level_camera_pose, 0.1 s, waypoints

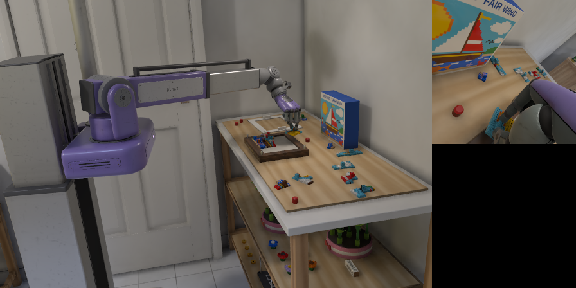R 279 494 1587, 2 100 0, 55 -1 -84, 0, tips 15 40 121, 15 64 122, 6 34 79, -8 30 71, -17 31 64. Base. Camera 582, -3 33 95, 100 8 0
R570624647502600500555499416000t500500500i500500500m500500500r500500500l500500500 B500500500

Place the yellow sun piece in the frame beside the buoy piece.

R561626659500600499521499402001t500504499i500498500m500499499r500500498l501500501
